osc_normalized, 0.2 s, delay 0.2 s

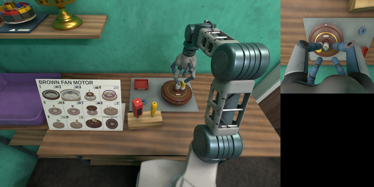R 607 36 1012, -1 0 -100, 59 81 0, 52, tips 0 -36 157, 36 0 157, 0 36 157, -36 0 158. Base. Head 9 51. Camera 16 175 1556, 62 10 -78, 16 -99 0

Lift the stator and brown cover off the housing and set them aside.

[0.004, -0.003, -0.038, 0.000, 0.000, 0.000, 0.34, 0.000, 0.000, 0.000, 0.000, 0.000, 0.000, 0.000, 0.000, 0.000, 0.000, 0.000, 0.000, 0.000, 0.000, 0.000, 0.000, 0.000]
